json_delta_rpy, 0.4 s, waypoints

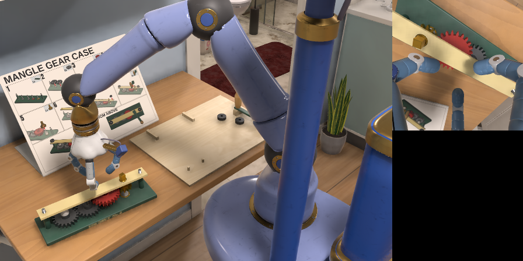R 415 292 104, 0 -1 -100, 11 99 -1, 48, tips 0 -34 134, 27 16 132, -27 16 133. Base. Camera -393 658 843, 62 -53 -58, -66 -75 -1

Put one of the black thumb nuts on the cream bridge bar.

{"arm": {"position": {"x": 0.1, "y": -0.2, "z": 2.5}, "rotation": {"roll": 0.1, "pitch": 0.2, "yaw": -0.1}, "thumb": {"thumb_x": 0.0, "thumb_y": 0.7, "thumb_z": 0.6}, "index": {"index_x": 2.0, "index_y": 1.0, "index_z": 2.0}, "middle": {"middle_x": -2.0, "middle_y": 0.0, "middle_z": 2.0}}, "base": {"forward": -0.3, "left": -0.3, "turn_left": 0.0}}
